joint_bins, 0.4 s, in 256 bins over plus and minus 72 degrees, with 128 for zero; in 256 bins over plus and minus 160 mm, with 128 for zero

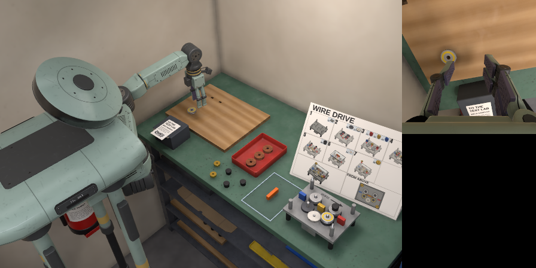R joints -70 101 84 76 80 99 0, 736 308 118, -1 -1 -100, -13 -99 1, 55. Torso joints 615. Camera -168 -1031 1335, 42 62 -66, 77 -63 -10

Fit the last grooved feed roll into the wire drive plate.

125 121 132 122 134 123 138 116 129
